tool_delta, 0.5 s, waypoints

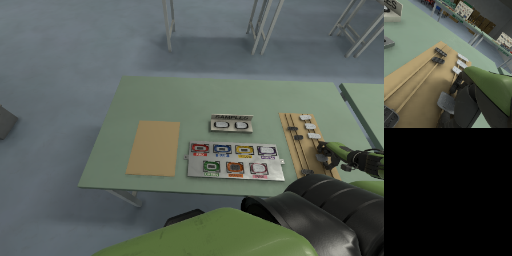R 574 698 289, -3 100 0, 2 0 100, 26, tips 16 18 107, 17 75 107, 6 43 74, -10 40 66. Base. Camera 700, 0 84 54, 100 0 0

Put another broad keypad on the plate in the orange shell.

R500499501500500500490t500508499i500495500m500500497r500500497
